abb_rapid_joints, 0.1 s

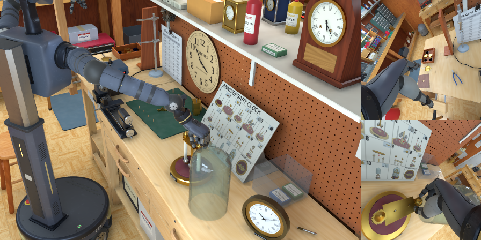R joints 67 131 -103 73 104 -31 17, 35 -852 178, 0 0 -100, 27 -96 0, 15, tips 15 26 125, 15 69 126, 6 43 74, -10 40 66, -21 39 60. L joints 110 42 -72 101 79 -98 56, 540 175 456, 0 0 -100, -100 0 0, 96, tips 15 12 123, 21 -106 124, 4 -106 125, -13 -107 122, -28 -104 102. Torso joints 713. Base. Camera -1114 -1381 1111, 74 40 -54, 48 -88 0
T_ROB_R: MoveAbsJ [67.2,130.6,-102.6,72.8,103.8,-30.8,17.1], vmax, fine, tool0;
T_ROB_R: g_MoveTo 15.4;
T_ROB_R: Set_thumb [14.9,25.6,124.7];
T_ROB_R: Set_index [15.2,68.5,126.0];
T_ROB_R: Set_middle [6.2,43.4,74.0];
T_ROB_R: Set_ring [-9.9,39.9,65.7];
T_ROB_R: Set_little [-21.5,39.2,59.6];
T_ROB_L: MoveAbsJ [109.6,42.5,-72.0,101.0,78.6,-98.2,55.8], vmax, fine, tool0;
T_ROB_L: g_MoveTo 96.0;
T_ROB_L: Set_thumb [15.1,12.0,123.1];
T_ROB_L: Set_index [21.1,-105.7,124.2];
T_ROB_L: Set_middle [4.0,-106.2,125.3];
T_ROB_L: Set_ring [-12.5,-106.9,121.5];
T_ROB_L: Set_little [-28.1,-104.4,102.2];
Set_torso [712.8];
Set_base [0.0,0.0,0.0];

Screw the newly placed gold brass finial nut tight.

T_ROB_R: MoveAbsJ [82.1,131.5,-100.7,65.9,111.3,-41.0,-15.3], vmax, fine, tool0;
T_ROB_R: g_MoveTo 15.5;
T_ROB_R: Set_thumb [13.8,24.6,124.7];
T_ROB_R: Set_index [15.0,68.3,125.9];
T_ROB_R: Set_middle [6.1,43.5,73.8];
T_ROB_R: Set_ring [-10.0,40.3,65.5];
T_ROB_R: Set_little [-20.8,39.1,58.8];
T_ROB_L: MoveAbsJ [109.6,42.4,-72.1,101.0,78.6,-98.2,55.8], vmax, fine, tool0;
